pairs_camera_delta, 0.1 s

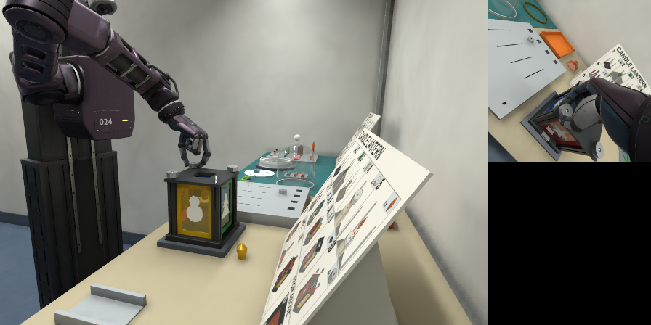R -123 1 750, -6 99 15, 99 7 -11, 18, tips 12 24 104, 20 55 105, 6 54 105, -8 35 47, -18 35 43. Base. Camera 287, 2 -98 -20

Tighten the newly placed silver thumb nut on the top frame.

position x=+1 y=+0 z=+0 rotation rx=-1.5 ry=+29.7 rz=+4.4 grip=-15 thumb thumb_x=+1 thumb_y=+13 thumb_z=-4 index index_x=-1 index_y=-5 index_z=-2 middle middle_x=-1 middle_y=-6 middle_z=-3 ring ring_x=+0 ring_y=+1 ring_z=-1 little little_x=+0 little_y=+1 little_z=-1 | base forward=+0 left=+0 turn_left=+0.0
